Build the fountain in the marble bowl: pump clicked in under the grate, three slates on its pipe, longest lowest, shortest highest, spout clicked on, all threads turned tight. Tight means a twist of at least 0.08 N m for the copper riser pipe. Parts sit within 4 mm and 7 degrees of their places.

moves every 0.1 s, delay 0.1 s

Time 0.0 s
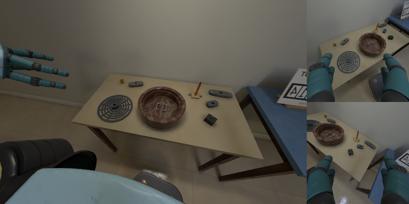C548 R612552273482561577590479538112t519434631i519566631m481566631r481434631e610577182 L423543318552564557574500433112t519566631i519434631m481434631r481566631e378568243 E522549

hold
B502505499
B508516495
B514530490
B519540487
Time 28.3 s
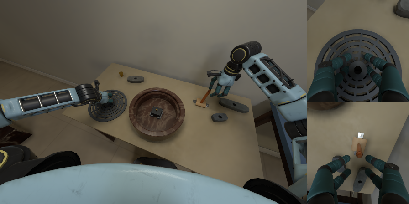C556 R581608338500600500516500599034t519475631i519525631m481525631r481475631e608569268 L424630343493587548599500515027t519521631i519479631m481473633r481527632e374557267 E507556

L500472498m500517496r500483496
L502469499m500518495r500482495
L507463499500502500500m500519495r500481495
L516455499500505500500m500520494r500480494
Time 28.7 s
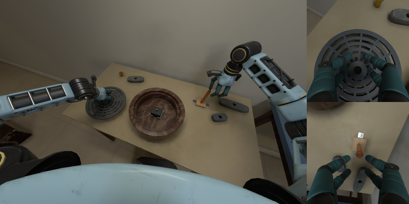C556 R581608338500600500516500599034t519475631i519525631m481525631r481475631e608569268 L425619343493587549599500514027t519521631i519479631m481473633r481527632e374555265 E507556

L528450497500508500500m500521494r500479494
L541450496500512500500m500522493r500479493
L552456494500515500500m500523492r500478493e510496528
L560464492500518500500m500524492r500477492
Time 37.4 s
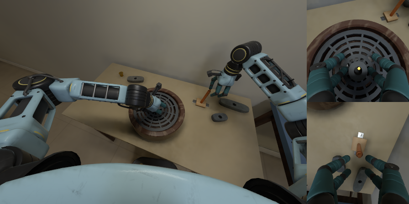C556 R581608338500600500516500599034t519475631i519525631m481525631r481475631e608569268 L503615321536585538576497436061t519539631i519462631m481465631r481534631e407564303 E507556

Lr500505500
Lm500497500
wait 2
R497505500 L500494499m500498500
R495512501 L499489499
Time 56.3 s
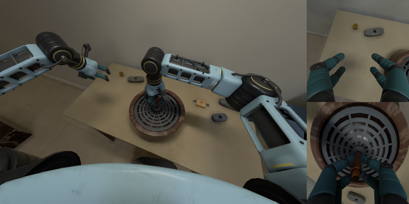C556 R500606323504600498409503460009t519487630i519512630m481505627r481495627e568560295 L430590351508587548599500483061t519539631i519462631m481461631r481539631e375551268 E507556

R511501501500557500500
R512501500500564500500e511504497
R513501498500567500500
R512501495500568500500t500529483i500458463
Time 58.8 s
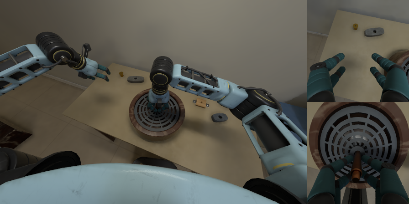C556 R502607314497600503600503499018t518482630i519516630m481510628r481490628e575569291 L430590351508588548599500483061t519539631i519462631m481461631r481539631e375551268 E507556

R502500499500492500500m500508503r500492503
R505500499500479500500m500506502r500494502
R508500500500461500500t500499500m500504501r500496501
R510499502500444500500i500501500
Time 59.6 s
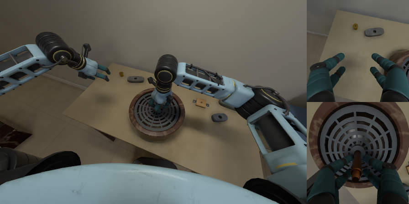C556 R506607316496600499554503584023t518480631i519519631m481519631r481481631e579566291 L430590351508587548599500483061t519539631i519462631m481461631r481539631e375551268 E507556

R504499511500425500500
R501499512500425500500
R498499512500425500500
R495500510500425500500
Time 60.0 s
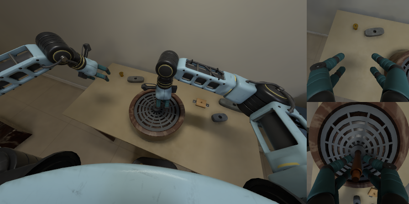C556 R507607320498600497481503598023t518480631i519519631m481520631r481481631e577563292 L430590351508588548599500483061t519539631i519462631m481461631r481539631e374551268 E507556

R493500509500425500500
R491499507500425500500e484491506
R490499505500425500500e484488506
R488500502500425500500
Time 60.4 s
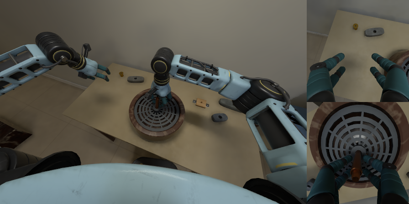C556 R504607323501600496413503549023t518480631i519519631m481520631r481481631e572560294 L430590351508588548599500483061t519539631i519462631m481461631r481539631e375551268 E507556

R488499499500425500500
R488500496500425500500
R489499494500425500500
R491499492500425500500
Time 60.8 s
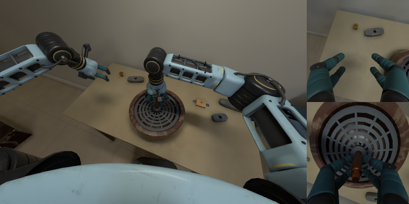C556 R500607323504600498411503454023t518480631i519519631m481520631r481481631e568558295 L430590351508588548599500483061t519539631i519462631m481461631r481539631e375551268 E507556

R492499490500425500500e497495501
R494499488500426501500e500493501
R497500487500426501500
R500500486500425500500
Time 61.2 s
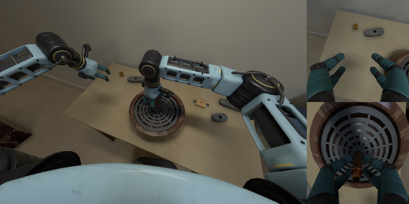C556 R497607320504600502467503406023t518480631i519519631m481520631r481481631e568556296 L430590351508588548599500483061t519539631i519462631m481461631r481539631e375551268 E507556

R503499486500425500500
R505499487500425500500
R507499489500431500500
R507500491500440500500e513497497
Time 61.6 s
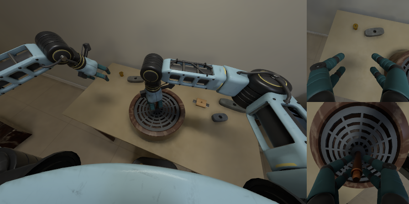C556 R498607316501600504551503414023t518480631i519519631m481520631r481481631e572556295 L430590351508588548599500483061t519539631i519462631m481461631r481539631e375551268 E507556

R507500494500456500500
R505500496500474500500
hold
hold
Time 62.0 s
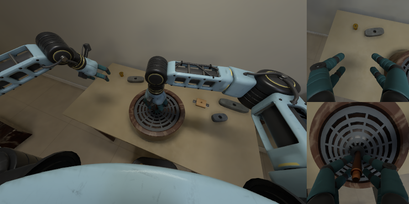C556 R500607314499600504585503448023t518480631i519519631m481520631r481481631e575555294 L430590351508588548599500483061t519539631i519462631m481461631r481539631e375551268 E507556

hold
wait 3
R500500499t500505500i500496500m500495500r500505500
hold
Rt500505500i500496500m500495500
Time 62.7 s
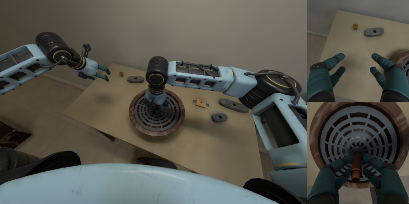C556 R500607314499600504586503449019t518483631i519518631m481518631r481483631e575555294 L430590351508588548599500483061t519539631i519462631m481461631r481539631e375551268 E507556

R501500499t500505500i500496500m500495500r500505500
Rt500502500i500496500m500495500
Rt500506498i500491497m500492497r500508497
Rt500518491i500474486m500476486r500524486
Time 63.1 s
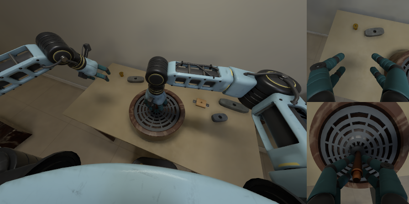C556 R500608314499600504586503449012t518486631i519515631m481510630r481489630e575555294 L430590351508588548599500483061t519539631i519462631m481461631r481539631e375551268 E507556

Rt500527483i500461473m500465474r500535474
Rt500526484i500463474m500471478r500529478
Rt500527484i500462473m500470478r500530478
R500499500500508500500t500528483i500460470m500468475r500532475
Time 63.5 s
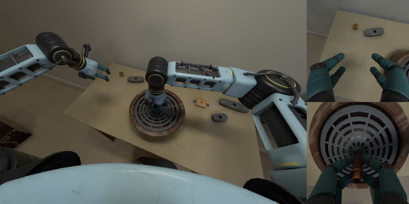C556 R500608314499600504586503449009t518488630i519513630m481505627r481495627e575556294 L430590351508588548599500483061t519539631i519462631m481461631r481539631e375551268 E507556

R498499501500521500500i500459469m500468474r500532474
R496499504500539500500
R495499506500555500500
R496499508501565500500
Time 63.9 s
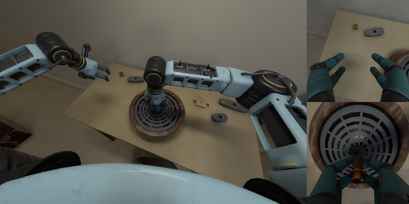C556 R498608316501600503553502415009t518488630i519513630m481505627r481495627e572556295 L430590351508588548599500483061t519539631i519462631m481461631r481539631e375551268 E507556

R497499510501570500500e487499503
R499499510501572500500
R502499511501573500500i500460470m500468475r500531475
R504499510500573500500
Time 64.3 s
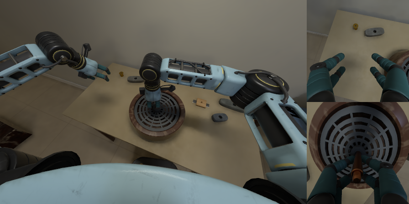C556 R497607319503600502483503401009t518488630i519513630m481505627r481495627e569556295 L430590351508588548599500483061t519539631i519462631m481461631r481539631e375551268 E507556

R506499509500573500500
R508499508501573500500
R510499506501573500500e503503499
R511499504501573500500e507503498
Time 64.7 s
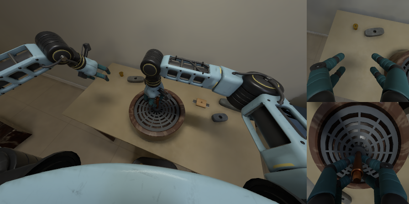C556 R499608323504600499415503447009t518488630i519513630m481505627r481495627e569558295 L430590351508588548599500483061t519539631i519462631m481461631r481539631e375550268 E507556

R512499501500573500500e508504498
R513499499500573500500e510507497
R512499496500573500500e513506496
R511499494500573500500
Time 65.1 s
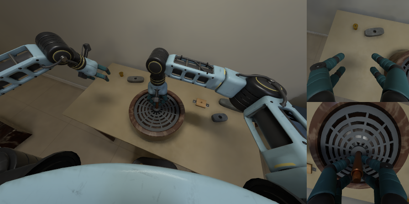C556 R503608323502600497404503529009t518488630i519513630m481505627r481495627e572560294 L430590351508588548599500483061t519539631i519462631m481461631r481539631e374551268 E507556

R510499492500574500500
R509499490500574500500
R506499489500573500500
R504499488500573500500e511507495
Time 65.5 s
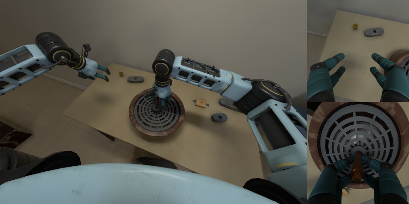C556 R506608320499600497459502591009t518488630i519513630m481505627r481495627e577564292 L430590351508588548599500483061t519539631i519462631m481461631r481539631e374551268 E507556

R502499487499573500500e508506496
R499499488500573501500
R497499488500573501500
R494499489500573500500
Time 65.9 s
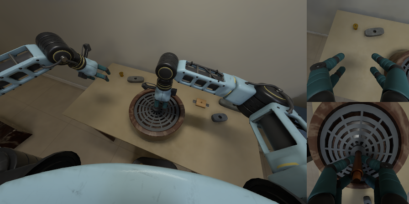C556 R506608317496600499542503591009t518488630i519513630m481505627r481495627e579566291 L430590351508588548599500483061t519539631i519462631m481461631r481539631e374551268 E507556

R492499491500574500500
R492499493500568500500e492507501
R492499495500559501500e492505501
R494499497500545501500t501515493i499477488m500482490r500518490
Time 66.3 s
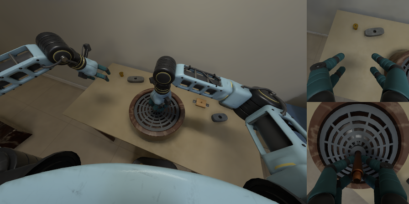C556 R504608314497600502594503534009t518488630i519513630m481505627r481495627e577569291 L430590351508588548599500483061t519539631i519462631m481461631r481539631e375551268 E507556

R496499498500529501500t500501500i500501500m500499500r500499500
R498499499500516500500t500498500i500502500m500502500r500498500
Rt500496500i500504500m500504500r500496500
Ri500503500
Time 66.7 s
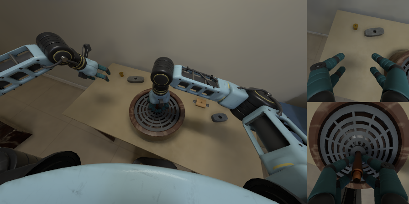C556 R502608314497600502600503508015t518485630i519516631m481507628r481492628e576570291 L430590351508588548599500483061t519539631i519462631m481461631r481539631e375551268 E507556

R501499499t500497500m500503500r500498500
Rm500506501r500495501
Rt500498500i500501500m500508502r500493502
R501500499501498500500m500507502r500492502
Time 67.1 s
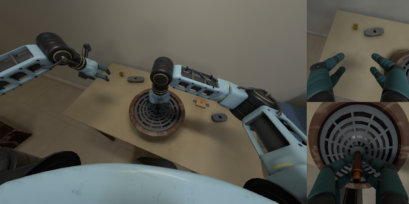C556 R502608314497600502600503508020t518482630i519518631m481513629r481487629e576570291 L430590351508588548599500483061t519539631i519462631m481461631r481539631e375551268 E507556

R503500500501486500500i500501500m500506502r500494502
R506500500500471500500
R509499502500452500500t501499501r500498501
R510499504500439500500r500498501
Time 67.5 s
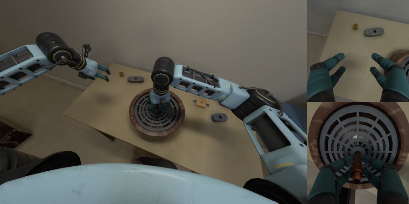C556 R504608314497600502594503535022t518481631i519519631m481518631r481482630e577569291 L430590351508588548599500483061t519539631i519462631m481461631r481539631e375551268 E507556

R510499506500431500500
R508500508500428500500
R506500510500427500500e500489503
R504500510500426500500m500501500e498488504
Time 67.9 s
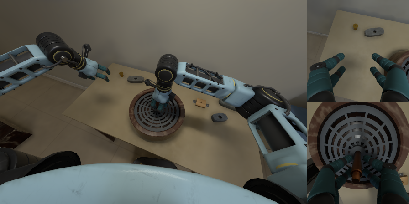C556 R506608317497600498528503596023t519480631i519519631m481519631r481481631e579566291 L430590351508588548599500483061t519539631i519462631m481461631r481539631e375551268 E507556

R501499511500426500500
R499499511500426500500
R496499510500426500500
R494499509500426500500
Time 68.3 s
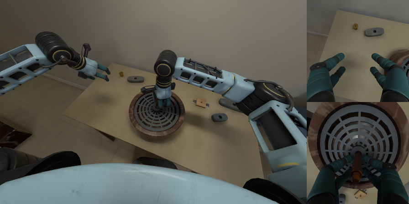C556 R506608321499600496446503584023t519480631i519519631m481520631r481481631e576563293 L430590351508588548599500483061t519539631i519462631m481461631r481539631e375551268 E507556

R492499507500426500500
R491499505500427500500e486490505
R490499503500427500500
R489499500500426500500
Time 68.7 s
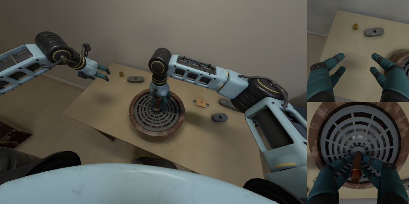C556 R503608323503600496401503514023t519480631i519519631m481520631r481481631e572560294 L430590351508588548599500483061t519539631i519462631m481461631r481539631e375551268 E507556

R489500497500426500500
R489500495500426500500
R490500493500427500500
R492499491500427500500e495492502
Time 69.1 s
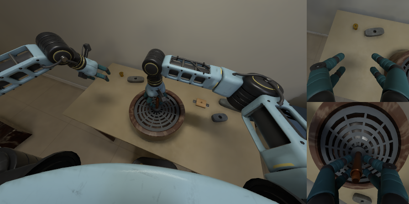C556 R499608322505600499425503434023t519480631i519519631m481520631r481481631e568559295 L430590351508588548599500483061t519539631i519462631m481461631r481539631e375551268 E507556

R494499489500426500500
R496499488500426500500
R499499487500426500500
R501499487500427501500
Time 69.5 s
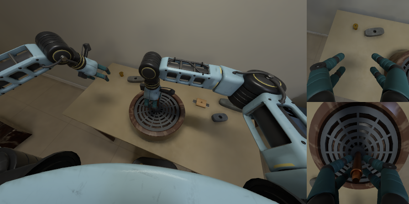C556 R497608319504600503490503401023t519480631i519519631m481520631r481481631e569556295 L430590351508588548599500483061t519539631i519462631m481461631r481539631e375551268 E507556

R504500487500427500500
R506500488500428500500t500506500i500496500m500496500r500505500e511495498
R507500490500436500500
R507499493500447500500t500506500i500496500m500496500r500505500
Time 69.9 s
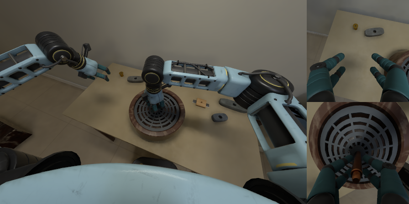C556 R498608315500600504567503426016t519485631i519517631m481517631r481484631e573555295 L430590351508588548599500483061t519539631i519462631m481461631r481539631e375551268 E507556

R505499496500466500500t500505500i500496500m500496500r500505500
Rt500501499i500496500m500496500r500505500
Ri500501500m500496500
Rt499509497i500491497m500492497r500509497
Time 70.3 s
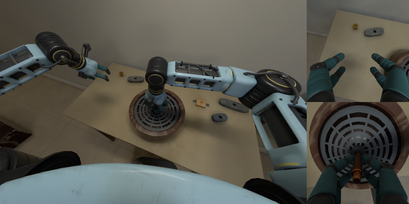C556 R499608315499600504586503448014t519486631i519515631m481513631r481489631e574555294 L430590351508588548599500483061t519539631i519462631m481461631r481539631e375551268 E507556

Rt499520491i500474487m500477488r500524487
R501499499500500500500t500528484i500462474m500466476r500534474
Rt500526485i500463475m500472480r500528478
R501499498t500523487i500466479m500476483r500524482
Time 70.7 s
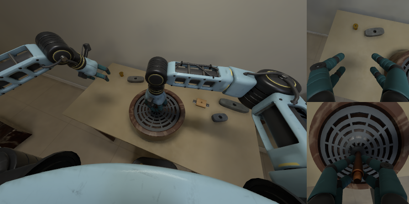C556 R499608314499600504586503449009t519489630i519514631m481506628r481496628e575555294 L430590351508588548599500483061t519539631i519462631m481461631r481539631e375551268 E507556

R500499499500508500500t500522489i500469482m500478486r500522485
R498499500500522500500t500521489r500521485
R496499502500539500500
R495499505500555500500t500521490i500470483m500479487r500521486
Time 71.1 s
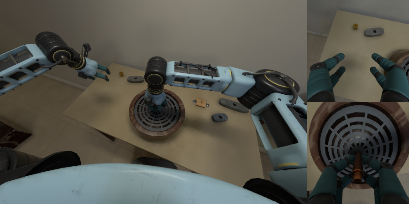C556 R499608315500600504573503432009t518489631i519514631m481506628r481496628e573556294 L430590351508588548599500483061t519539631i519462631m481461631r481539631e375551268 E507556

R495499507500566500500
R497499509500572500500e489502502
R499499510501574500500e489501502
R501499510501575500500t500520490i499471483m500480488r500520487e493502501
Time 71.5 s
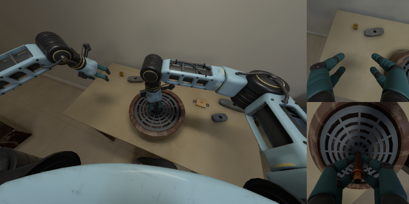C556 R497608318503600503504502400009t518488631i519514631m481506628r481496628e569557295 L430590351508588548599500483061t519539631i519462631m481461631r481539631e375551268 E507556

R503499510501575500500i499471484e494502501
R506499509500575500500t500519491i499472484m500481489r500519488
R508499508500574500500i499472484
R510499506500574500500i499472484
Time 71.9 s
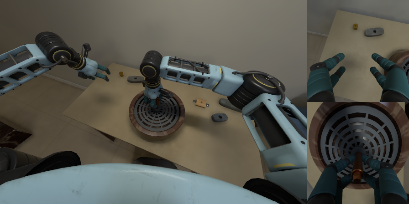C556 R499608322504600499419503441010t518488631i519514631m481506628r481496628e568558295 L430590351508588548599500483061t519539631i519462631m481461631r481539631e374551268 E507556

R511499504500574500500
R511499502500574500500e510505497
R512499499500574500500e511504497
R512499497500574500500e513506496
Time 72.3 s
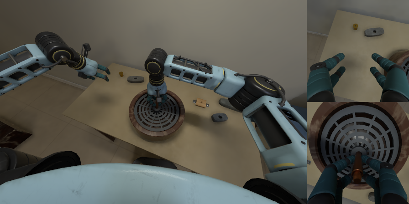C556 R503608323502600496403503523010t518488631i519514631m481506628r481496628e571560295 L430590351508587548599500483061t519539631i519462631m481461631r481539631e374551268 E507556

R511499495500574500500e515507495
R510499492500575500500e514507495
R508499490500575500500i499472484m500482489
R506499489500575500500i499472484r500518488
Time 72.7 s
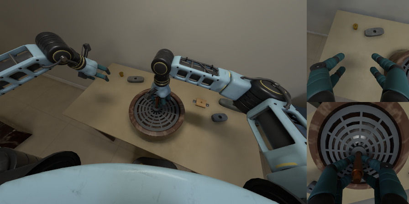C556 R506608321499600496445503583010t518488631i519514631m481506628r481496628e576562293 L430590351508587548599500483061t519539631i519462631m481461631r481539631e374551268 E507556

R504499488500574500500i499472484
R502499488500574500500i499472484
R500499489500569500500i499472484m500481489r500519488e505507497
R498499490500560500500t501519491i498472484e503505498
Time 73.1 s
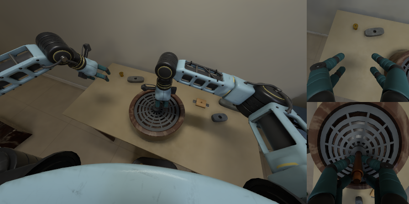C556 R506608317497600498535503594010t518488631i519514631m481506628r481496628e579566291 L430590351508588548599500483061t519539631i519462631m481461631r481539631e375550268 E507556

R498499493500546500500t500510496i499485494m500490495r500510495
R499499495500530501500t499500500i500499500m500501500r500500499
R500499497500516501500t500498500i500502500m500502500r500498500
R500499498501507500500t500496500i500504500m500504500r500496500
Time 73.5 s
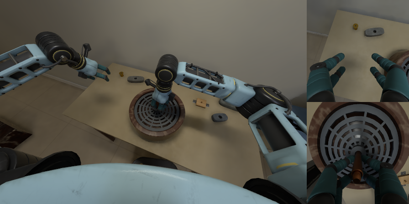C556 R506608316496600499564503577013t518486631i519515631m481508628r481494628e579567291 L430590351508588548599500483061t519539631i519462631m481461631r481539631e375551268 E507556

R501500499t500494500i500506500m500506501r500492501
Rm500508502r500490502
R501500499500500500500t500497500i500501500m500508502r500491502
Rr500494502
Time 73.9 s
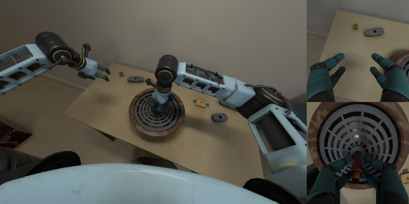C556 R506608316496600500565503576024t518480631i519520631m481515630r481485630e579567291 L430590351508588548599500483061t519539631i519462631m481461631r481539631e375551268 E507556

R501499499500497500500i500499500m500504501r500496501
R502499501500485500500
R503499503500470500500
R504500506500452500500r500499500
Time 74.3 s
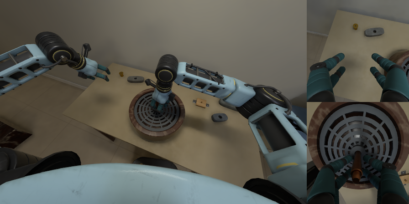C556 R506608316496600499554503584023t518480631i519519631m481519631r481481631e579566291 L430590351508588548599500483061t519539631i519462631m481461631r481539631e375551268 E507556

R503499509500438500500
R502499511500430500500
R499499511500427500500e492489505
R497500510500426500500e491489505
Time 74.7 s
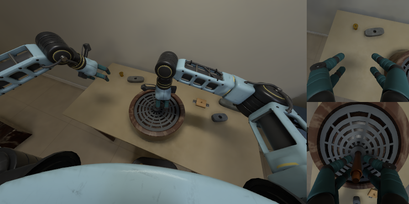C556 R506608320498600496471503596023t518480631i519519631m481519631r481481631e577564292 L430590351508588548599500483061t519539631i519462631m481461631r481539631e375551268 E507556

R495499509500425500500e487489506
R493500508500425500500e485490506
R491499506500425500500
R489499503500425500500
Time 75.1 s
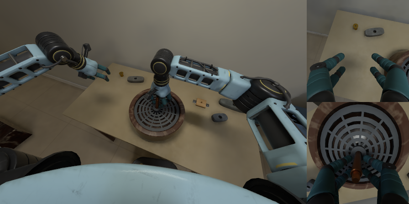C556 R504608323502600496408503539023t518480631i519519631m481519631r481481631e573561294 L430590351508588548599500483061t519539631i519462631m481461631r481539631e375551268 E507556

R489499501500425500500
R489499498500425500500
R489500495500425500500
R490500493500425500500e493493502
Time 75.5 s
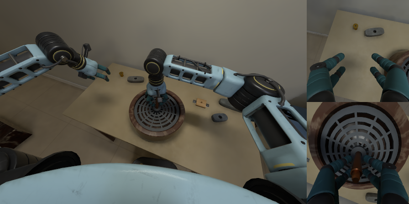C556 R500608323504600498407503464023t518480631i519519631m481519631r481481631e569559295 L430590351508588548599500483061t519539631i519462631m481461631r481539631e375551268 E507556

R491500491500425500500
R493499489500425501500
R496499488500426500500
R499499487500426500500
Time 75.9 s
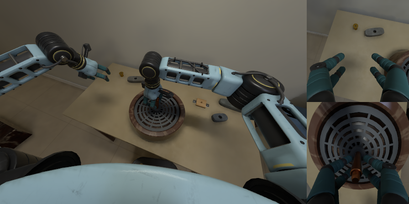C556 R497608320504600502467503405023t518480631i519519631m481519631r481481631e568557295 L430590351508588548599500483061t519539631i519462631m481461631r481539631e375551268 E507556

R501499487500425500500
R504499487500425500500e512495498
R506499488500427500500t500506500i500495500m500496500r500504500e512494498
R507500490500435500500
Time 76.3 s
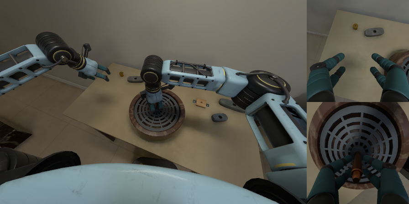C556 R498608316501600504559503420018t518483631i519517631m481517631r481482631e572556295 L430590351508588548599500483061t519539631i519462631m481461631r481539631e375551268 E507556

R507500493500447500500t500506500i500495500m500496500r500504500
R505500496500466500500t500506500i500495500m500496500r500504500
R503499497500482500500t500500499i500499500m500496501r500504501
Rm500496500r500504500
